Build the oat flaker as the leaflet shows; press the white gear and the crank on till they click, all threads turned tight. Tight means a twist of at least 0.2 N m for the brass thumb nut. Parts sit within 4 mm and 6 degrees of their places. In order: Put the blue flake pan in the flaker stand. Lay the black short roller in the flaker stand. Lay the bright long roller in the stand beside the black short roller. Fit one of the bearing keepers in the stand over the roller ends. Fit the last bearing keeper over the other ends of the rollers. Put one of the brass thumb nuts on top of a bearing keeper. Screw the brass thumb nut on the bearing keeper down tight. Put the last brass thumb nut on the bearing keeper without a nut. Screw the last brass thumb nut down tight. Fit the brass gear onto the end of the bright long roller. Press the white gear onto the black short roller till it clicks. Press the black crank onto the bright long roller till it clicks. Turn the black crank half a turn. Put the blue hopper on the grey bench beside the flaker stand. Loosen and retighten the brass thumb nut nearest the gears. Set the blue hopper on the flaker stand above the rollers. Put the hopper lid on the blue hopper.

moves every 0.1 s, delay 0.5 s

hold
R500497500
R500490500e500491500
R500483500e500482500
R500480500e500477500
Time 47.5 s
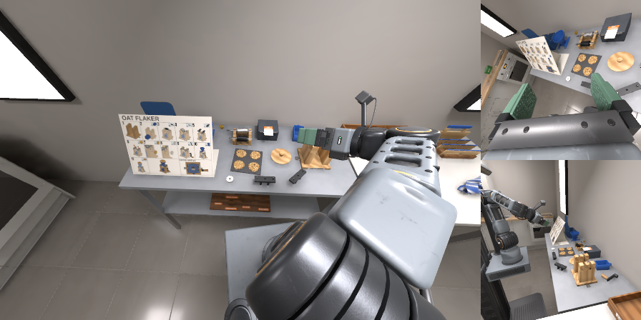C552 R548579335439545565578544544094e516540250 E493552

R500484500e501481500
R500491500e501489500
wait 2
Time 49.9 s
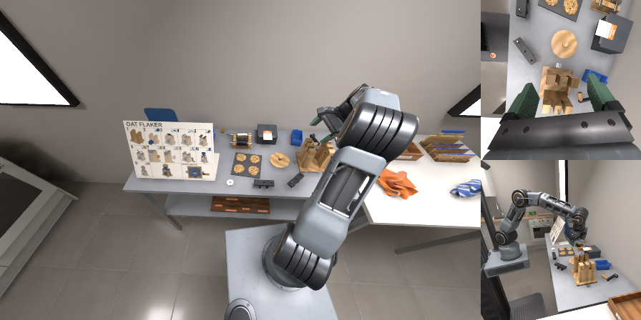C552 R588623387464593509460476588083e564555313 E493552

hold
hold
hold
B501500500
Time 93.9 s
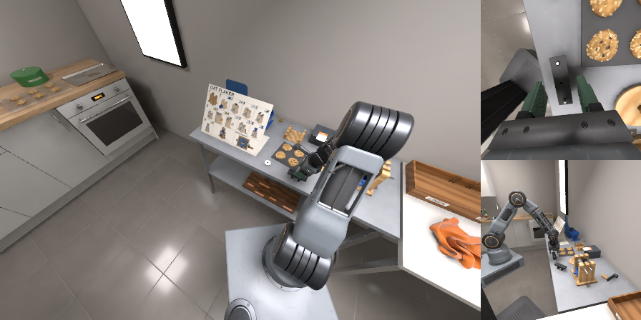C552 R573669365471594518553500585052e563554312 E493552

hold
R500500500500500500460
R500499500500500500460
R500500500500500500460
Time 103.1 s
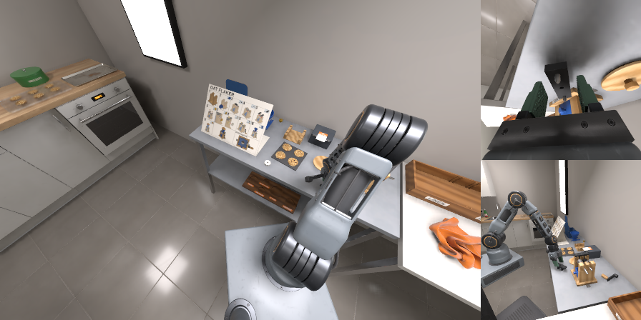C552 R610674348533594506481500598052e568555309 E493552

R500500500500500500460
hold
R500500500500500500460
R500500500500500500461
hold
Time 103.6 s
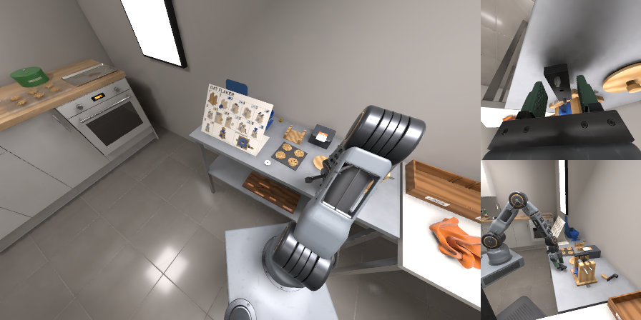C552 R610674348533594506481500598052e568555310 E493552

hold
hold
hold
hold
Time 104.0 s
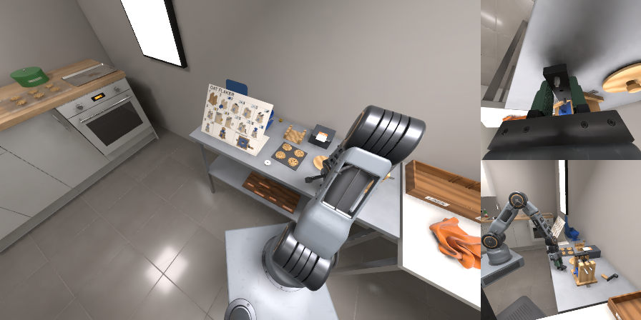C552 R610674348533594506481500598030e568555310 E493552

hold
R500486500
R501471500500499500500
R506462500500495500500
R511459501500490500500
R515456502500485500500
R515452501500482500500
R514451500500481500500
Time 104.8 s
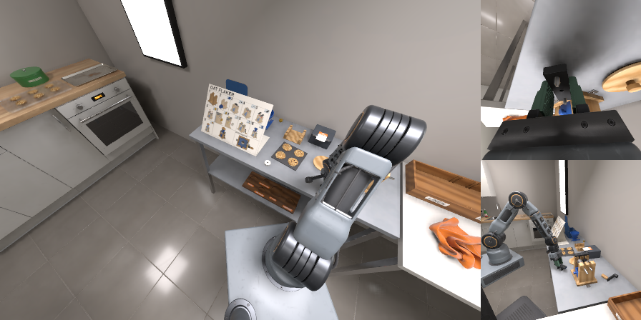C552 R610670348533594507480500598029e566551306 E493552

R514451500500481500500
R517453502500481500500
R522457505499481500500
R532469507499482499500
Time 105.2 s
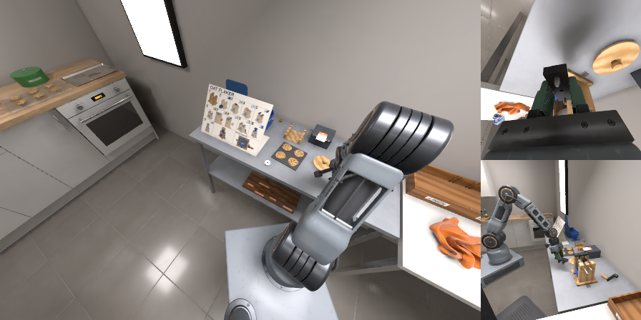C552 R614654348532594511468500595029e562546298 E493552

R541481509500482499500
R547491510500483500500
R549497510500484500500
R549503510500488499500
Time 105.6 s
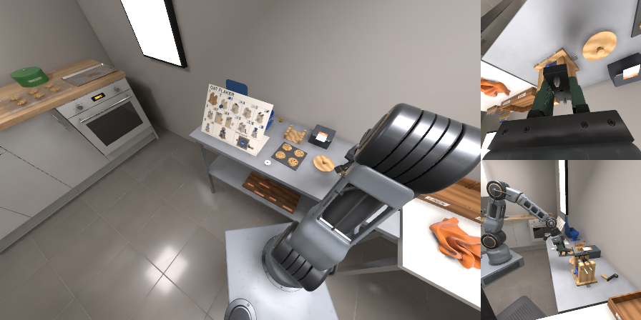C552 R621631349526594520440499580029e558540287 E493552

R548508510500492499500
R542517505500496500500
R535523500
R523520496
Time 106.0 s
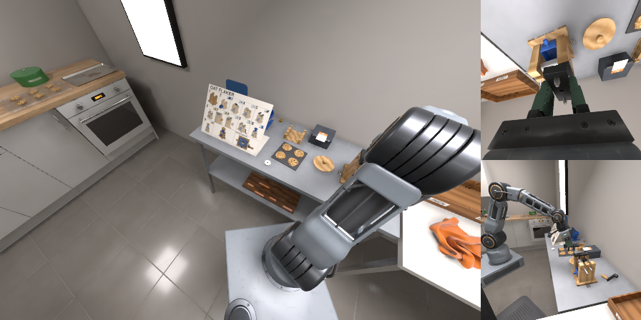C552 R639623352520594526422500562029e569546292 E493552

R512513496
R504506498500500499500
hold
hold
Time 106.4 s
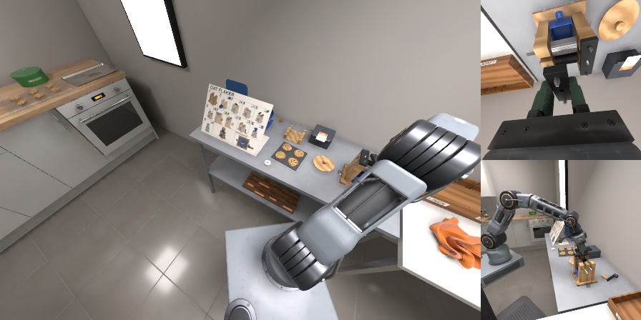C552 R658628355517595528415499553029e584558297 E493552

R500500500
hold
hold
hold
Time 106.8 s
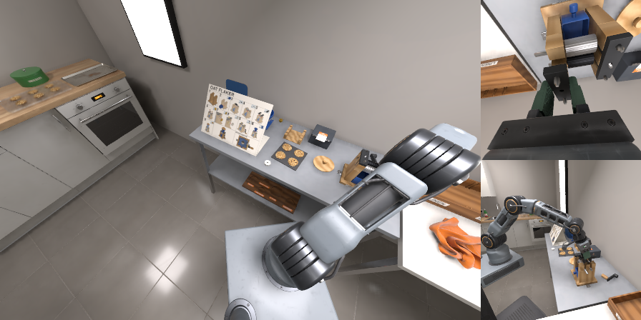C552 R663633354518594528415500553029e586560298 E493552

R500503501
R501507501501500500500
R501512501
R500515500
R500517500
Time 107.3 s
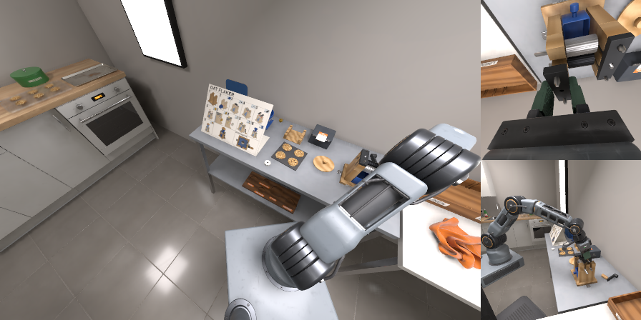C552 R663633354518594528415500553029e586560298 E493552

R500516500
R500512500
R500508500
hold
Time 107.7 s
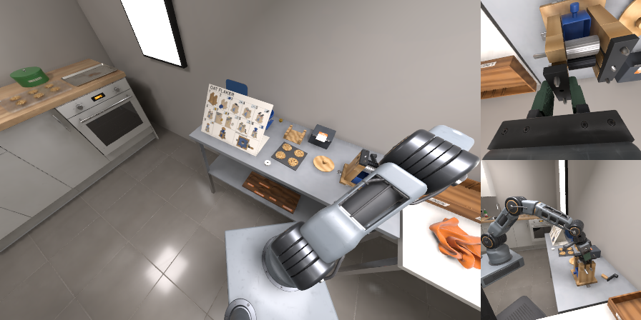C552 R663637355518594529415500553029e588562298 E493552

R500502500
hold
hold
R499502500500499500514
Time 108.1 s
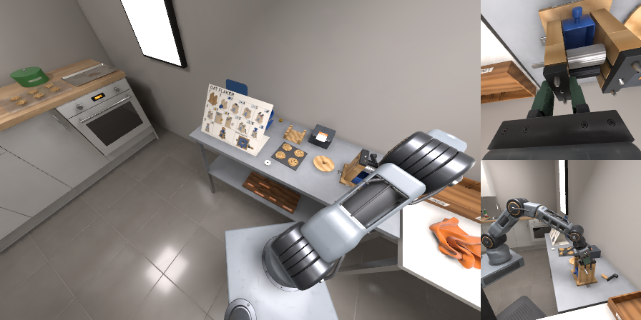C552 R663643355518594529415500553029e589564299 E493552

hold
R500502500500500500500
R500502500
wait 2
R500492500
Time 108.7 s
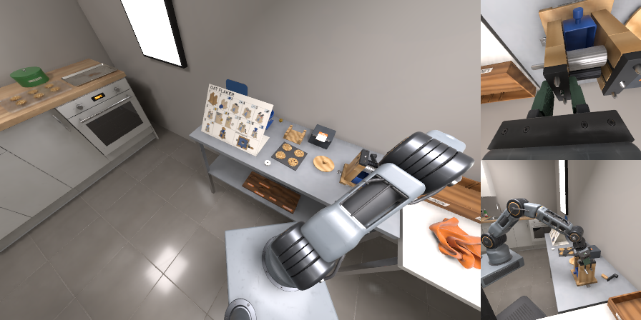C552 R663643355518594529415500553030e589564299 E493552

R500479500
R500475500
R500481500
R501491500
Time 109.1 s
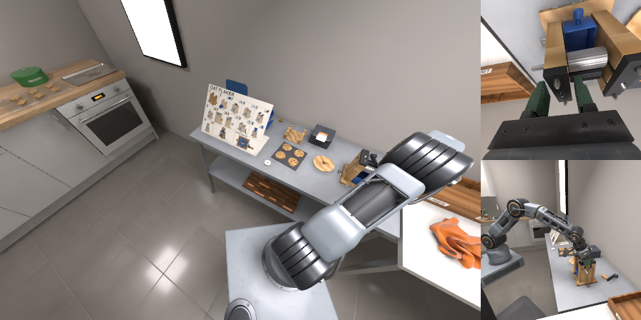C552 R663644355518594529415500553043e589564299 E493552

hold
hold
hold
R500480501500501500497
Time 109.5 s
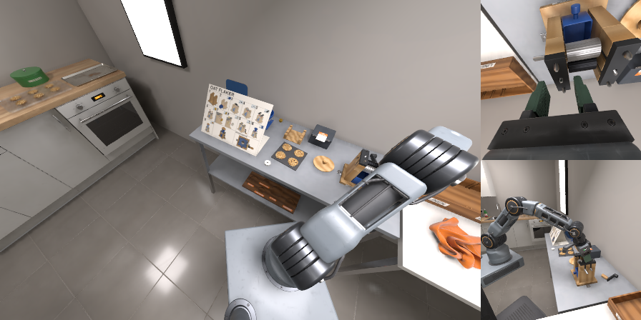C552 R663636355518594529415500553043e587561298 E493552

R500460501
R499450500
R500452500
R501454500
R500458500
